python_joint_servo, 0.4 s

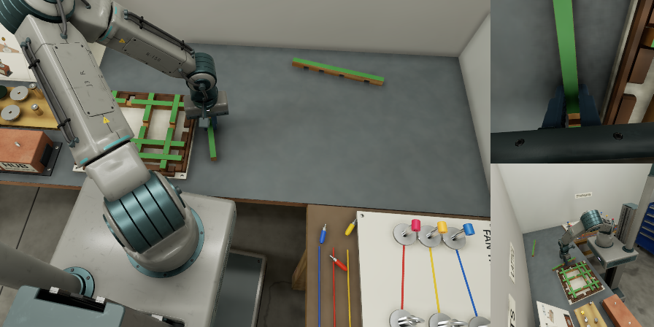R joints -46 57 -54 131 83 43 91, 428 3 869, 0 0 -100, -32 95 0, 14. Torso joints 608. Base. Camera -123 -218 1762, 45 10 -89, 19 -98 -2
arm.servo_j([-0.809, 0.999, -0.938, 2.285, 1.452, 0.753, 1.580])
arm.gripper.move(0.014)
torso.move(0.608)
base.move(0.000, 0.000, 0.000)

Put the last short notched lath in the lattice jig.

arm.servo_j([-0.990, 0.903, -1.069, 2.325, 1.293, 0.789, 1.796])
arm.gripper.move(0.000)
